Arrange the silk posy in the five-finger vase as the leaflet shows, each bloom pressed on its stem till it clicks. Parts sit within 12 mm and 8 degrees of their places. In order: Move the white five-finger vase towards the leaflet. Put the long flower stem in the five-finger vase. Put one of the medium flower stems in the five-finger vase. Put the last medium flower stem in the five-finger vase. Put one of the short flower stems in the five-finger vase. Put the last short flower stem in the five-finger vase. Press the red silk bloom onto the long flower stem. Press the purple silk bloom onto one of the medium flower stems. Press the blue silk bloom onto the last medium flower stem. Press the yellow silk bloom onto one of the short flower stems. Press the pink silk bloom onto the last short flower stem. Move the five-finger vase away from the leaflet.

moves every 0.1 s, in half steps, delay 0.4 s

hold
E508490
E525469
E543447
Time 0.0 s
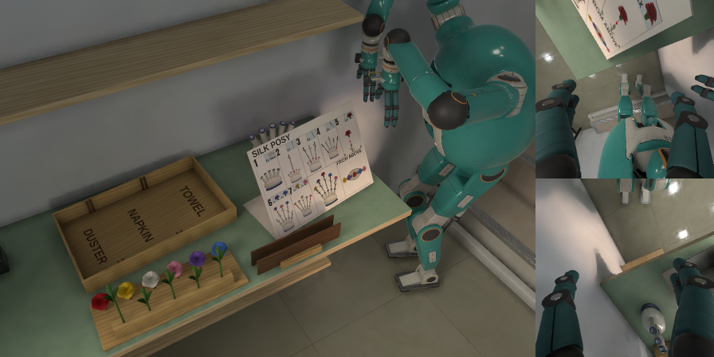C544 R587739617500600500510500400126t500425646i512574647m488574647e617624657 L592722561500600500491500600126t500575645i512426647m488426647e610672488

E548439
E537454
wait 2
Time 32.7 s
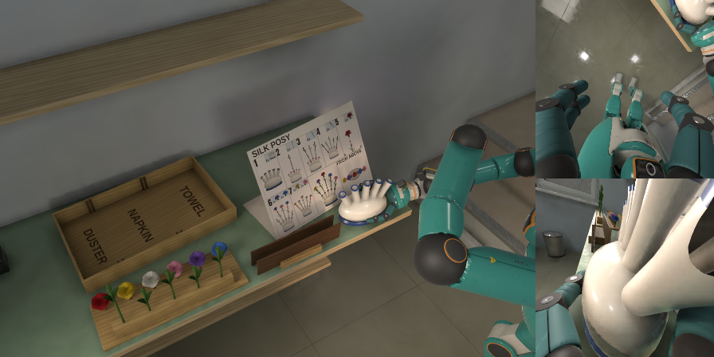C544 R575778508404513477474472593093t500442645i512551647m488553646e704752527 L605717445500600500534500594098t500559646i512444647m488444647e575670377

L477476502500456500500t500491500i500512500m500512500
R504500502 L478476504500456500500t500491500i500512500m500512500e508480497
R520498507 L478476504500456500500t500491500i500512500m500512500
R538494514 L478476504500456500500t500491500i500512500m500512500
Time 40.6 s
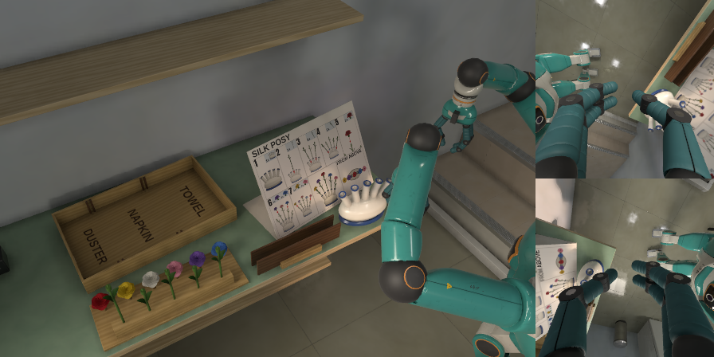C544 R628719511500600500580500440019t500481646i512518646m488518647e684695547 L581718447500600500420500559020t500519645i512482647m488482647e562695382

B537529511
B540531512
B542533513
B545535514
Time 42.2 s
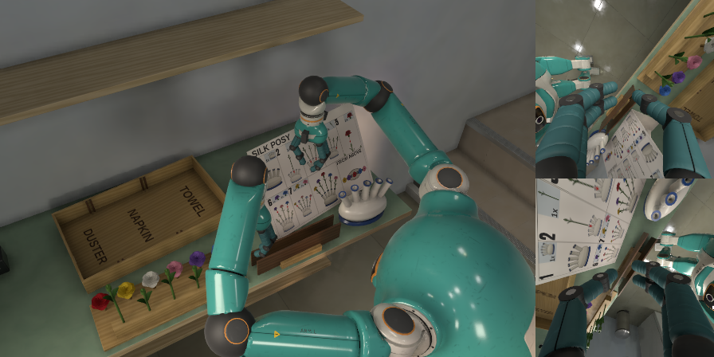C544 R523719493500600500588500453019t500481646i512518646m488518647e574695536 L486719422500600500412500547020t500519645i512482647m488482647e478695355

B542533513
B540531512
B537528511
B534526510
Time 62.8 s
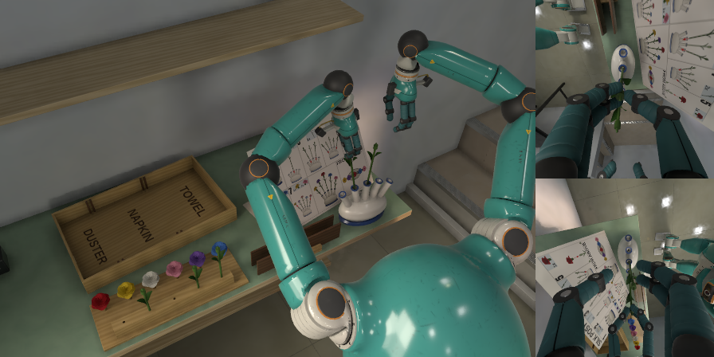C544 R588702516500600500537500407032t500475646i512524646m488524647e651666483 L556716502523597508466500594000t500507645i512489647m488490647e494685447

L504520502
L502506501
hold
hold
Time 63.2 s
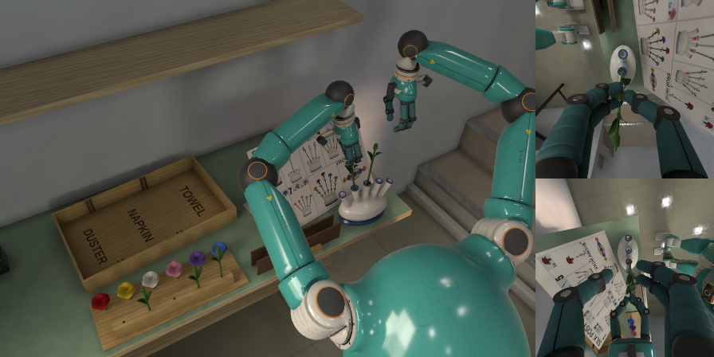C544 R588702516500600500537500407032t500475646i512524646m488524647e651666483 L558723503523597508466500594000t500507645i512489647m488490647e493689448

hold
Lt500499499i500505498m500499500
Li500502500m500499500
Lt500501500i500499500
Lt500502500i500498500m500498500
Lt500503500i500496500m500497500
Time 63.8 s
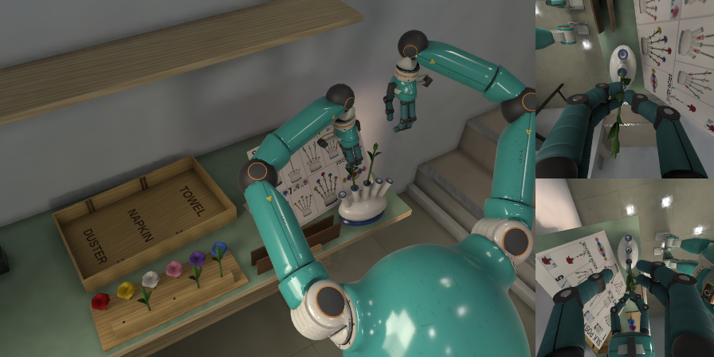C544 R588702516500600500537500407032t500475646i512524646m488524647e651666483 L558726503523597508466500594000t500507645i512489647m488490647e493690448

Lt500504500i500495500m500496500
Lt500513500i500487499m500487499
Lt500513500i500487499m500486499
Li500493500m500492500
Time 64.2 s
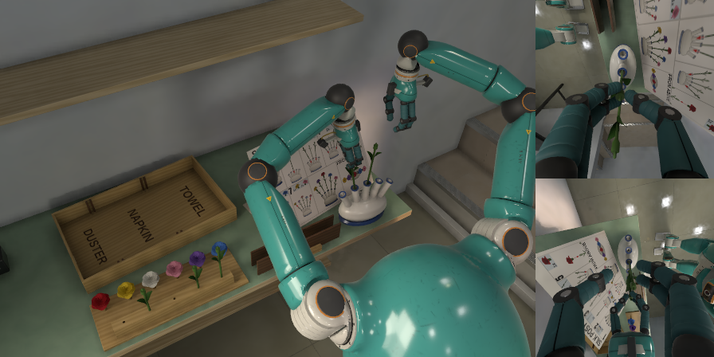C544 R588702516500600500537500407032t500475646i512524646m488524647e651666483 L558726503523597508466500594003t500508645i512488647m488489647e493690448

Li500499500m500498500
hold
L500498500i500502500m500502500
hold
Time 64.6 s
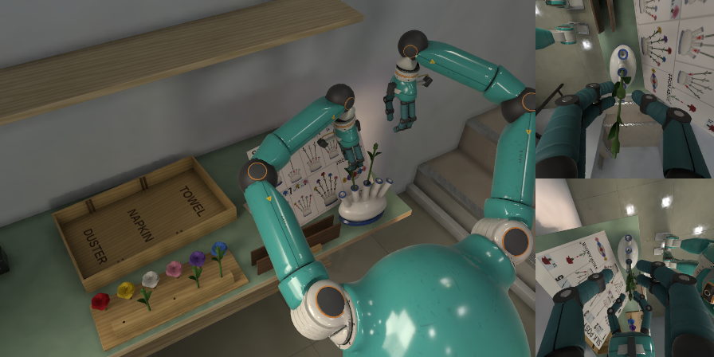C544 R588702516500600500537500407032t500475646i512524646m488524647e651666483 L558726503523597508466500594022t500518645i512478646m488479646e493690448

Li500501500
L498498499
hold
hold
hold
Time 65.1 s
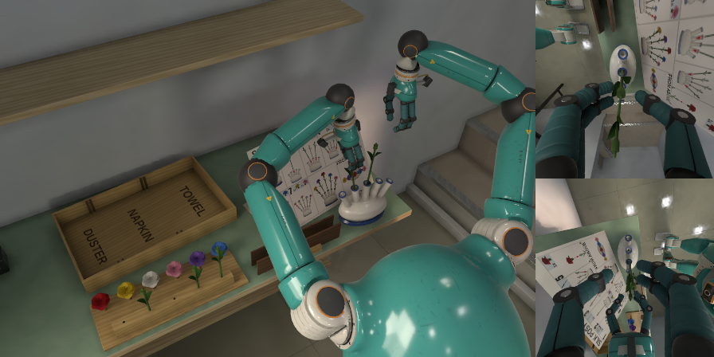C544 R588702516500600500537500407032t500475646i512524646m488524647e651666483 L558725503523597508466500594028t500523645i512477647m488478646e493690448

L496480498t500502500i500498500m500498500
L489462495499498502500
L474462489495496517500
L465476486489496532500
R500502500 L470488488487496531500
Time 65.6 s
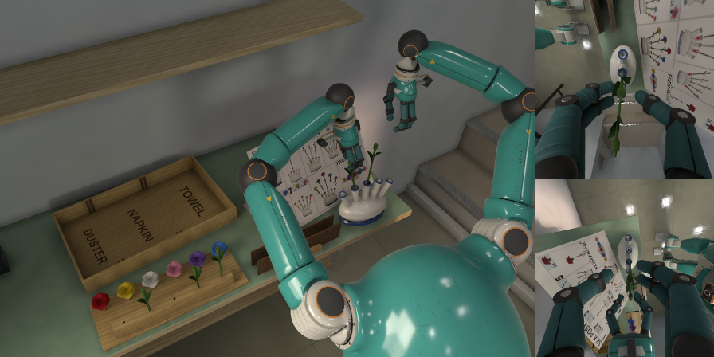C544 R588702516500600500537500407032t500475646i512524646m488524647e651666483 L558725503523597508466500594028t500523645i512478647m488478646e493689448

L478498491491496522500
L487500495495498511500
hold
L500500500499500502500
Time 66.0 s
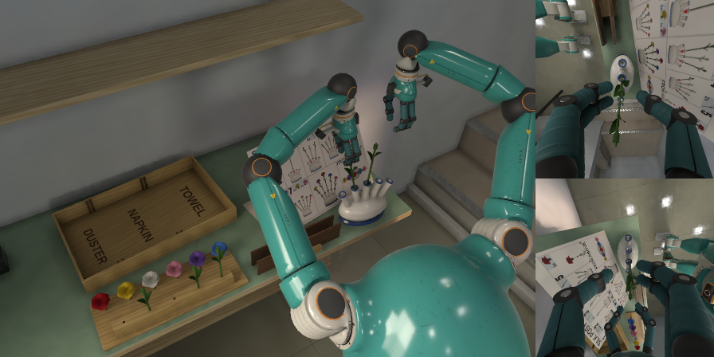C544 R588702516500600500537500407032t500475646i512524646m488524647e651666483 L553718501511599505464499593031t500525645i512476647m488476646e496684447

hold
B500501501
B501503509
B501508524
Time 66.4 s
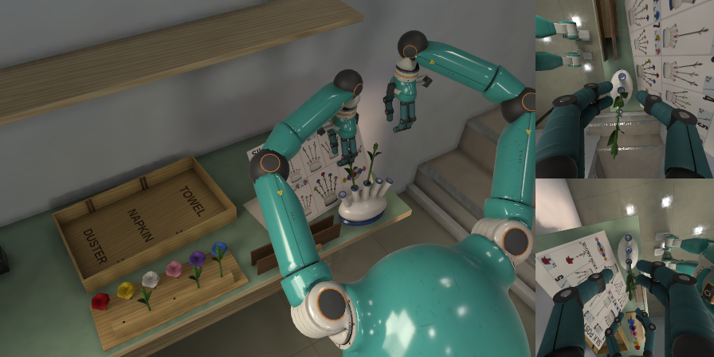C544 R588702516500600500537500407032t500475646i512524646m488524647e651666483 L550718500501600501462500593032t500525645i512476647m488476646e499682447

B501514541
B500520554
R495498497 B500523563
B501524568
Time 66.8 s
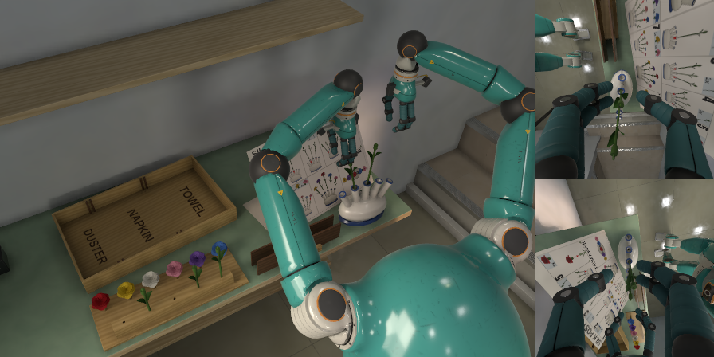C544 R587702516499600500538500407032t500475646i512524646m488524647e650666484 L548718499500600500462500592032t500525645i512476647m488476646e499682447

B501523567
B501521561
B500518551
B500513537
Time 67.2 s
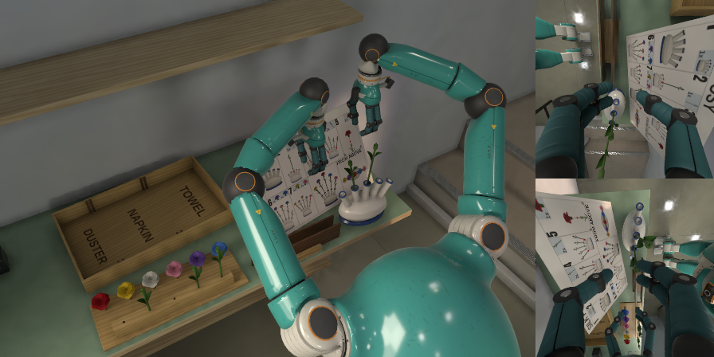C544 R563702513500600500549500413032t500475646i512524646m488524647e627666489 L528718491500600500450500587032t500525645i512476647m488476646e483682430

B500507520
hold
hold
hold
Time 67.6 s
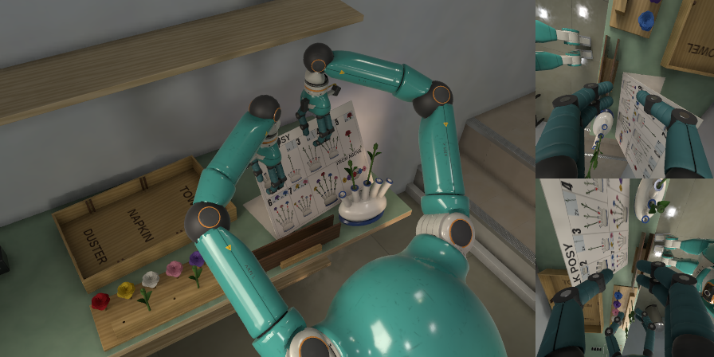C544 R526702501500600500566500425032t500475646i512524646m488524647e597666491 L496718472500600500433500574032t500525645i512476647m488476646e467682406

hold
hold
hold
hold
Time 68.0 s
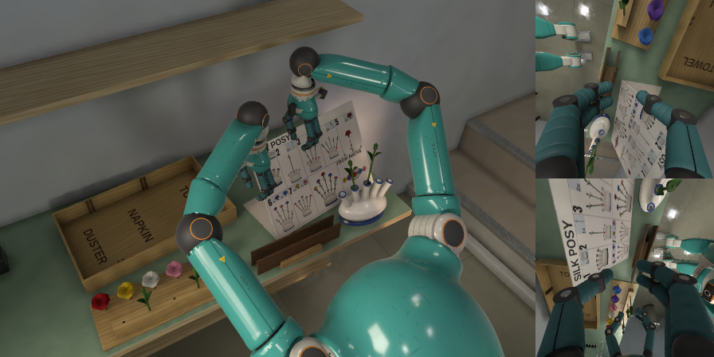C544 R521702498500600500569500428032t500475646i512524646m488524647e592666491 L492718468500600500431500572032t500525645i512476647m488476646e464682401

R487508487500502500500t500505500i500496500m500495500 L487504490500502500500t500497500i500504500m500504500e490492485
R471516469500504500500 L470510476500504500500t500496500i500505500e476490468
R451526450500506500500t500505500i500496500m500495500 L446516461500504500500i500505500m500504500e458498454
R434534436500508500500t500501500i500499500m500499500 L431522450500506500500t500496500i500504500m500504500
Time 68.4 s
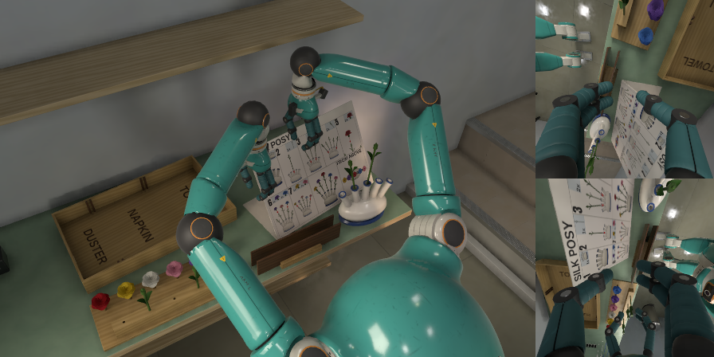C544 R521702498500600500569500428032t500475646i512524646m488524647e592666491 L492718468500600500431500572032t500525645i512476647m488476646e465682401

R424540423500510500500t500505499i500497500m500496499 L417528439500508500500t500498500m500502500
R418546418500512500500t500501500m500499500 L409532433499510499500m500502500
R415546415500512500500t500503499i500498500m500497499e420496464 L407532432499510499500t500498500i500502500m500502500
R415546415499512501500t500499500m500501500 L407530432500510500500t500501500i500501500m500499500
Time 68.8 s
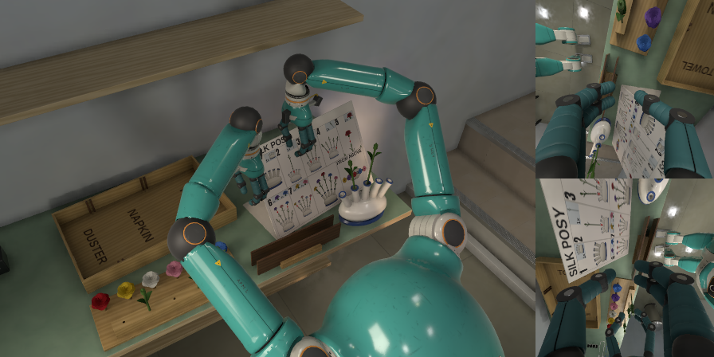C544 R515705492500600500567500426023t500479646i512521646m488520647e588666490 L485720464500600500432499574025t500522645i512480647m488479646e459681395

R417544413499510501500 L406530431499510501500t500498499i500503499m500502499
R417546416499510501500m500501500 L407530432499510501500t500500501i500499500m500499500
R417546416499512501500 L407532432500510500500i500499500
R417546416500512500500 L407532432500510500500m500499501e479520424
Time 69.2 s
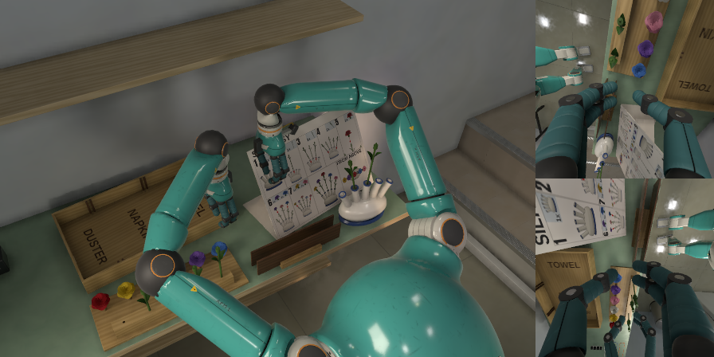C544 R498715475500600500561500421019t500482645i512518646m488518646e571665484 L466726450500600500437500578020t500519645i512482647m488482646e446686379

R424544420500510500500 L406530431499510501500e486516428
R435540432500508503500 L407530432499510501500e491516432
R457536458500506503500 L417530439500510500500
R480530480 L431528450500508500500
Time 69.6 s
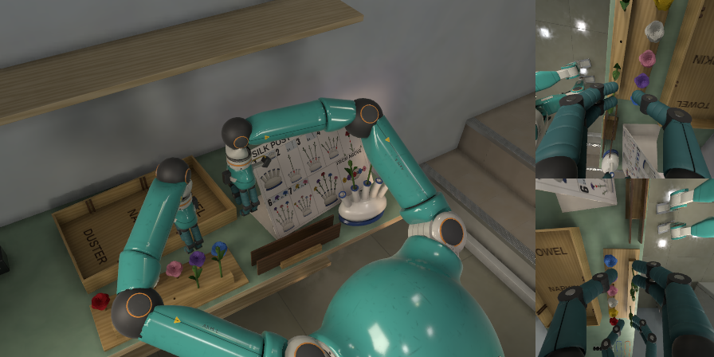C544 R480725456500600500554500416019t500481645i512518646m488518646e552668474 L446733435500600501444500583019t500519645i512483646m488482646e438692362

R494518494 L456528468
L479524485499502501500
L491514494
L499504499
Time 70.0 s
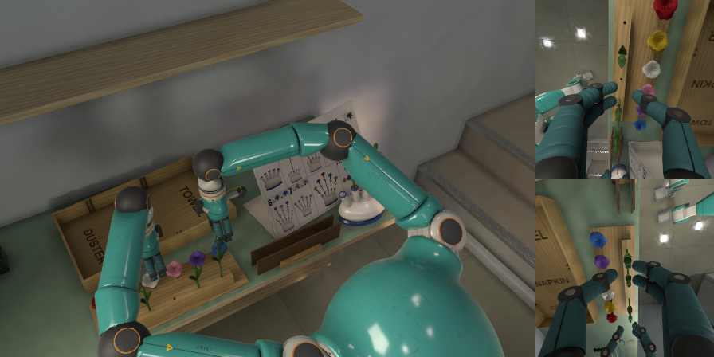C544 R466733442500600500548500412019t500481645i512518646m488518646e538674462 L426739421500600501450500587020t500519646i512482646m488481647e436696348

R500500500
hold
hold
hold
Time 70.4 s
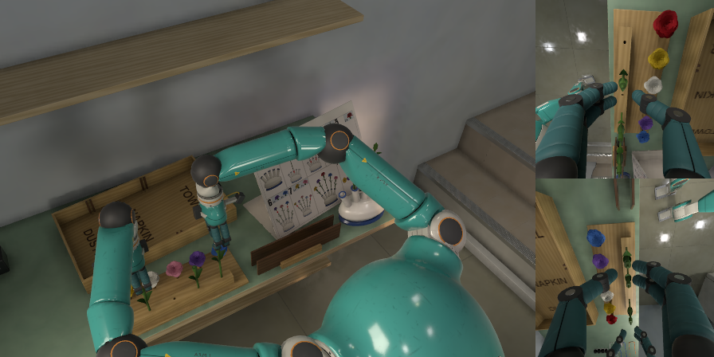C544 R465736441500600500548500412019t500481645i512518646m488518646e537675462 L419744417500600500452500588020t500519646i512482646m488481647e435698344

R501500501 L501500501
L503500503
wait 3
R500512500 L499512501
R499524499 L496522501
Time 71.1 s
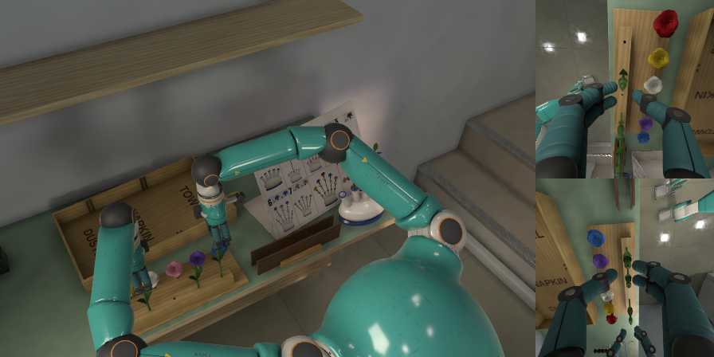C544 R465736441500600500548500412019t500481645i512518646m488518646e537675462 L420744417500600500452500588020t500519646i512482646m488481647e435698344

R499532499 L496530501
R499532499 L499532501
R500528500 L500528500
R500522500 L500522500
R501514501 L500512500
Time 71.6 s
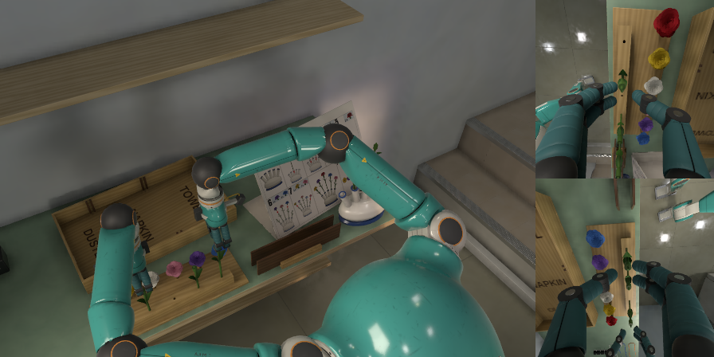C544 R465737441500600500548500412019t500481645i512518646m488518646e537676462 L420746417500600500452500588020t500519646i512482646m488481647e435699344

hold
hold
hold
Rt500504501i500497501m500497501
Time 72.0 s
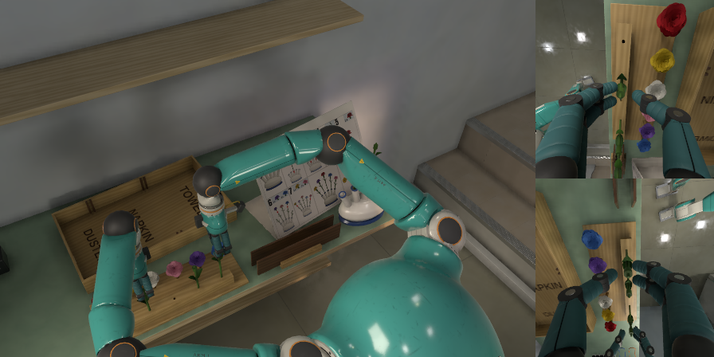C544 R465744441500600500548500412019t500481645i512518646m488518646e536678463 L419752417500600500452500588020t500519646i512482646m488481647e434701344

hold
Rt500504501
Rt500506499i500497500m500497500
Rt500507499i500496500m500496500
Rt500507498i500496500m500496500
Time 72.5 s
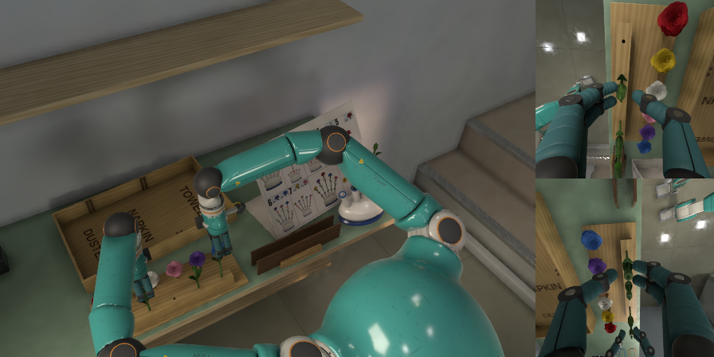C544 R465745441500600500548500412019t500481645i512518646m488518646e536678464 L419753417500600500452500588020t500519646i512482646m488481647e434701344

Rt500506498i500496499m500496499
Rt500505498i500497499m500495499
Rt500507498m500495499
hold
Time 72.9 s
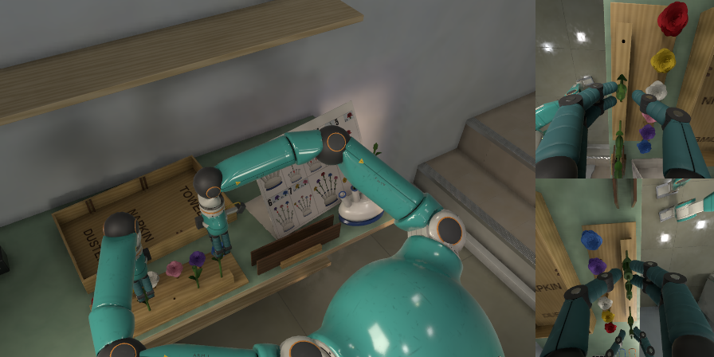C544 R465745441500600500548500412009t500488645i512514647m488514647e536678464 L419753417500600500452500588020t500519646i512482646m488481647e434701344

Rt500506498i500498500m500494498
Rt500506498i500496500
Ri500497500 Lt500496501i500503501m500503501
Rt500506497i500496499 Lt500495500
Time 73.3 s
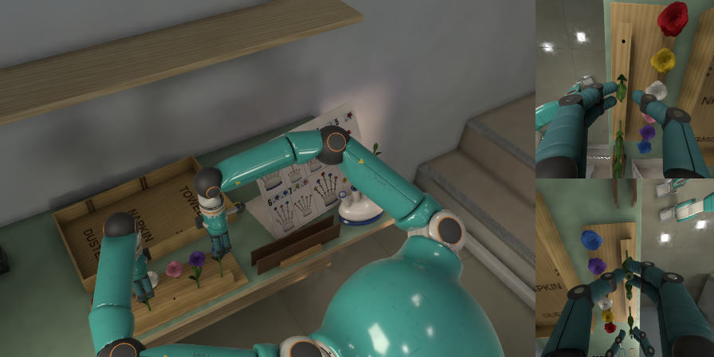C544 R465745441500600500548500412002t500492644i512511647m488512647e536678464 L419753417500600500452500588020t500519646i512482646m488481647e434701344

Lt500494500
Lt500493498i500504500m500504500
Lt500493498i500504500m500505499
Lt500493498i500504499m500505499
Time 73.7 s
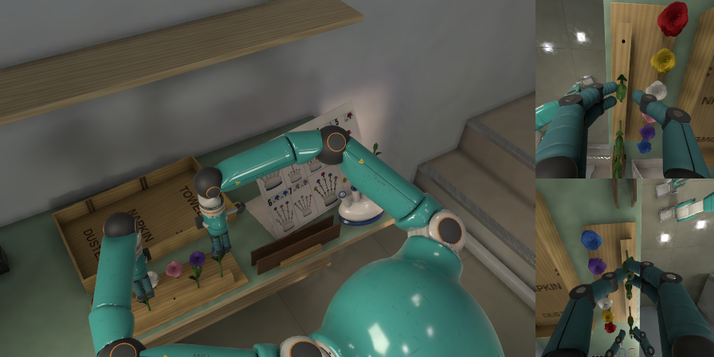C544 R465745441500600500548500412000t500494645i512510647m488513648e536678464 L419753417500600500452500588019t500518646i512482647m488482647e434701344

Li500504499m500504499
Lt500495498i500504499m500503499
Lt500494498i500505499m500505499
Lt500494498
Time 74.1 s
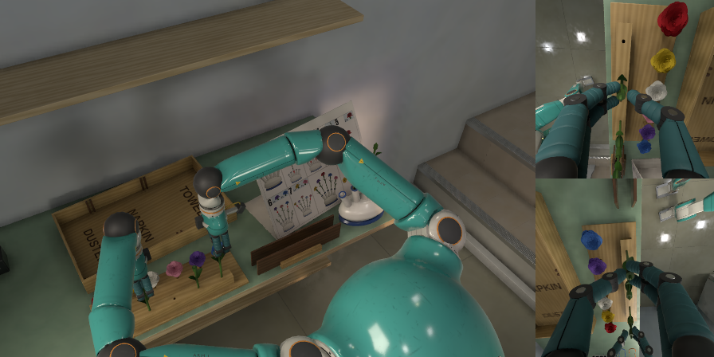C544 R465745441500600500548500412000t500494644i512510647m488513648e536678464 L419753417500600500452500588007t500511645i512487647m488486648e434701344

Li500505499m500505499
Lt500494498i500506498m500505498
Lm500506498
R500496500 L500498500
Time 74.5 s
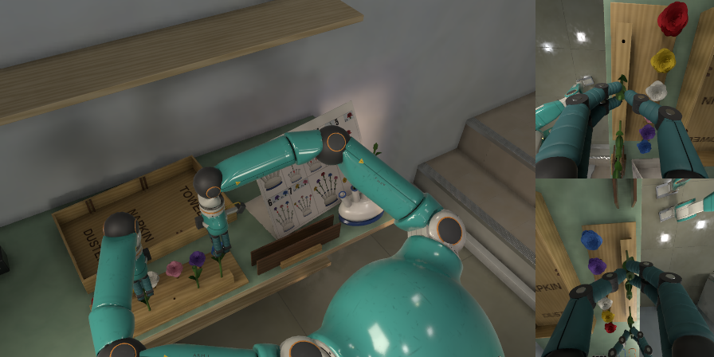C544 R465745441500600500548500412000t500494644i512510647m488513648e536678464 L419753417500600500452500588001t500507644i512488647m488489647e434701344

R499480499 L500484500
R500460500 L500466500
R503438503e507474484 L501444501
R510426513 L504430504
R534434539497498500500 L519422515501498496500
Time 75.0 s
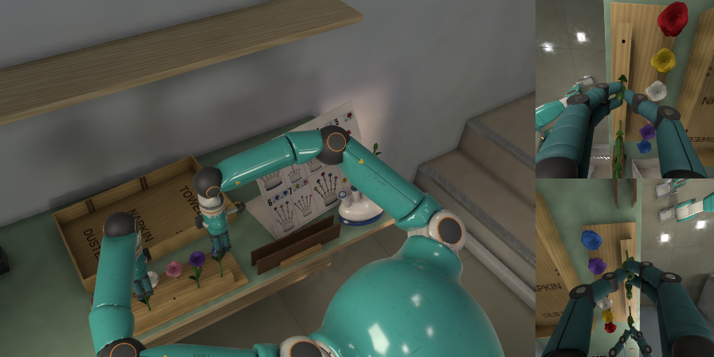C544 R465744441500600500548500412000t500494644i512510647m488513648e536678464 L419753417500600500452500588000t500507645i512489647m488490647e434701344

R562450571494494503500 L539420529504496490500e509470528
R579464591493492504500 L554418545507494487500e510466538
R586468595493492504500 L564420551507492484500
R586470595493492504500 L573432554508492483500
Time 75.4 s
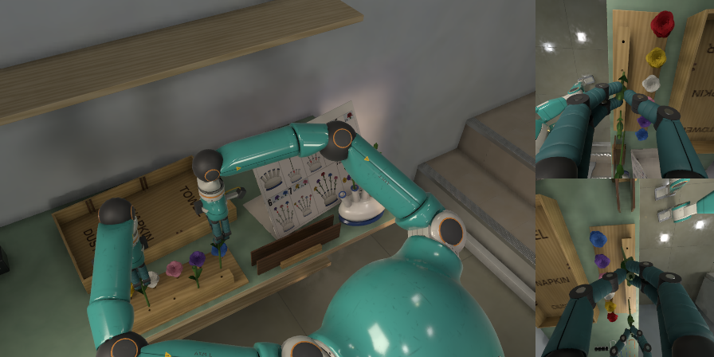C544 R466733442500600500548500412000t500494644i512510647m488513648e539673462 L420742417500600500452500588000t500507645i512489647m488490647e435698345

R585472594493492504500 L579446557508492483500
R585472594493492504500 L584470563508492483500
R585472594493494504500e594508544 L590494568508494483500
R585472596493494504500e590510534 L591510570508494483500
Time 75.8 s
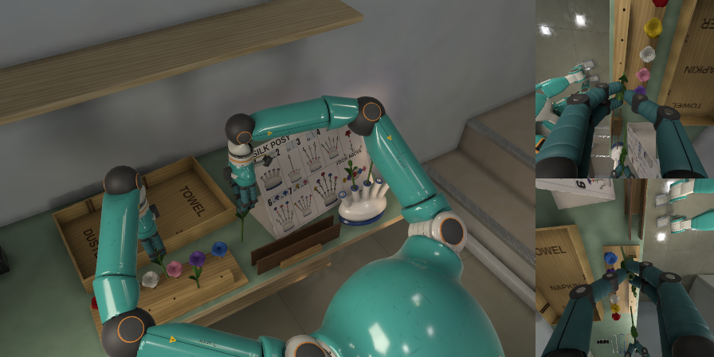C544 R484723462496600494553497415000t500495644i512509647m488513648e557668478 L433723427511599505448501585000t500507645i512489647m488490647e437691353

R583470595493492504500 L591512570508492483500e509504542
R585470594493492504500 L591514570508492483500e510504544
R583472592493492504500 L590514568510494484500e510508544
R578474587496492504500 L581514560508494486500e510508541
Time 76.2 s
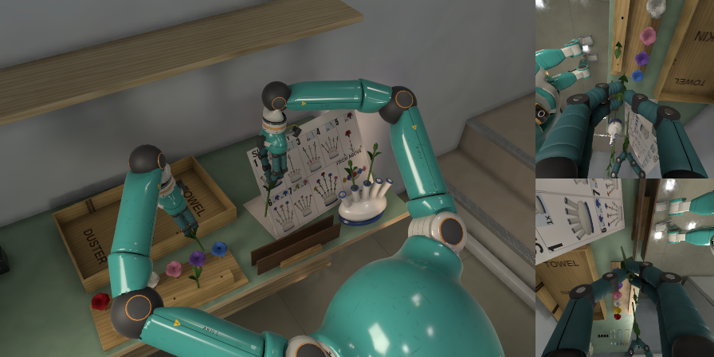C544 R502716483492599489558495418000t500495644i512509647m488513648e578669490 L452718441522597512444503583000t500507645i512489647m488490647e439689363

R567478577497494503500 L570510551507494487500e512504537
R549482556496496501500 L550506538506496489500
R530490535497498500500 L531504525504498493500
R514494517 L514502511
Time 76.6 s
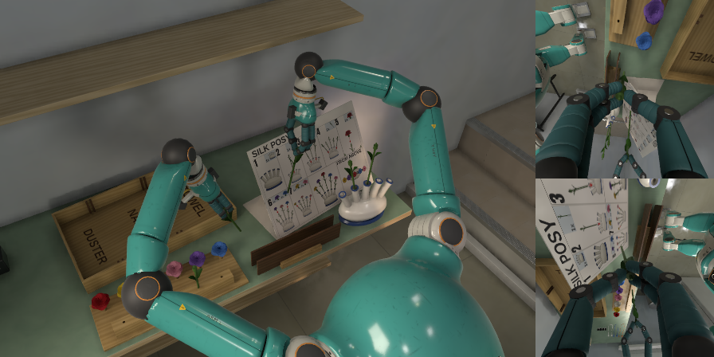C544 R520710503489598483563493422000t500495644i512509647m488513648e595673496 L472721456532593519440505580000t500507645i512489647m488490647e442690373

hold
hold
hold
hold
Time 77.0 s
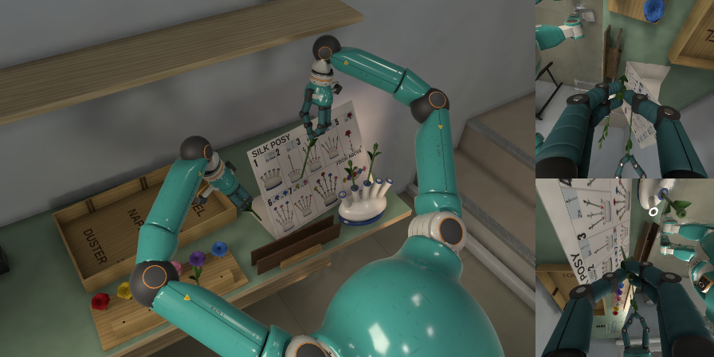C544 R530707513488597480565493424000t500495644i512509647m488513648e601675497 L482722463538590522438506578000t500507645i512489647m488490647e444691379

hold
B500498496
B499494484
B497487467
B496481451
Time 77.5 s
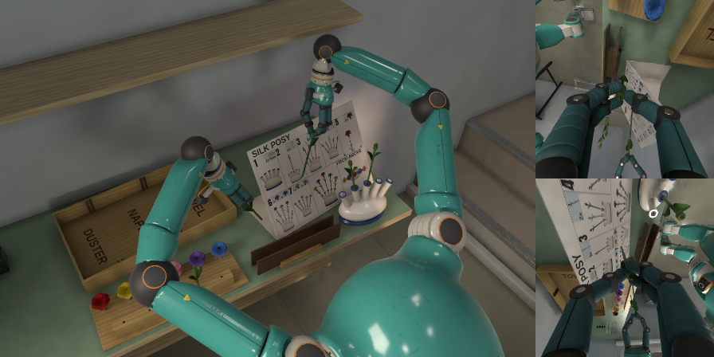C544 R530707514488597480565493424000t500495644i512509647m488513648e602675497 L482722463538590523438506578000t500507645i512489647m488490647e444691379

B495477440
L503500503 B494475434
B494475435
B495477440
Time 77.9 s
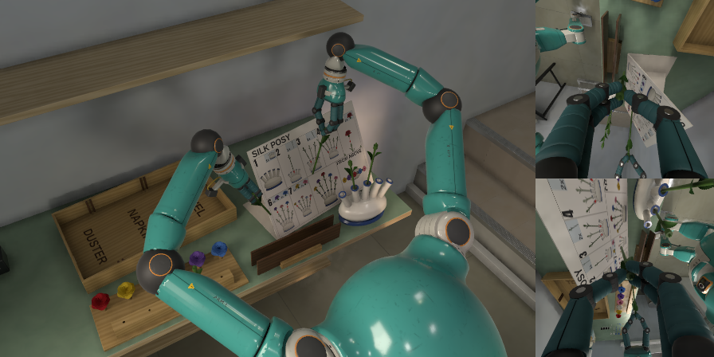C544 R542707518487597482560493420000t500495644i512509647m488513648e610675497 L491722471540590520443506582000t500507645i512489647m488490647e447691387

B496482451
B497487466
B499494483
hold
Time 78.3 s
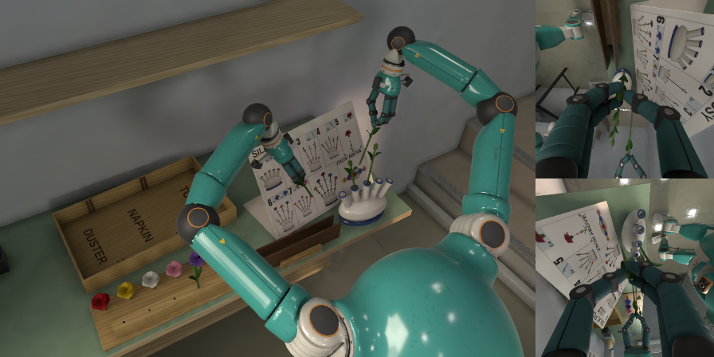C544 R576707526484597484545493411000t500495644i512509647m488513648e642675493 L518722488542590513458506591000t500507645i512489647m488490647e461691415

hold
hold
hold
hold
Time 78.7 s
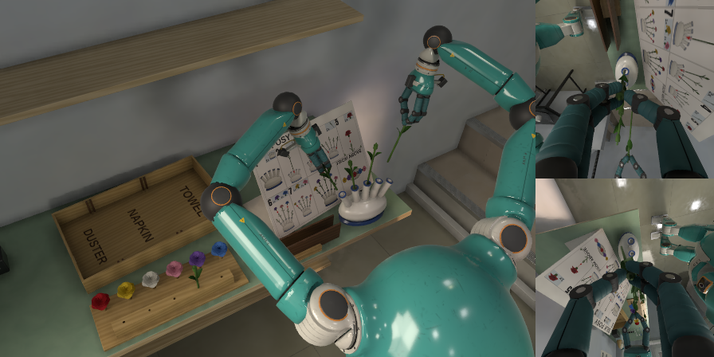C544 R599707527482597486535493407000t500495644i512509647m488513648e660676487 L537722496543590508469506595000t500507645i512489647m488490647e472691430

hold
hold
R495502487 L511506500502500501500
R489506471497500501500 L524512500506498501500
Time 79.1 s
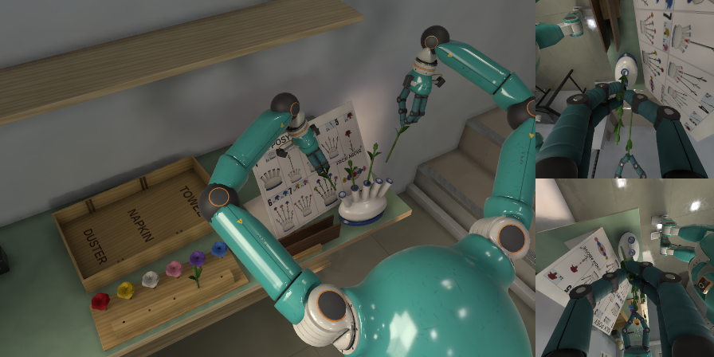C544 R598707527482597486535493407000t500495644i512509647m488513648e660675487 L536722496543590509468506595000t500507645i512489647m488490647e471691430

R482510457497498503500 L526518501
R478514451496498505500 L516520503
R482520463 L507514503
R489522482
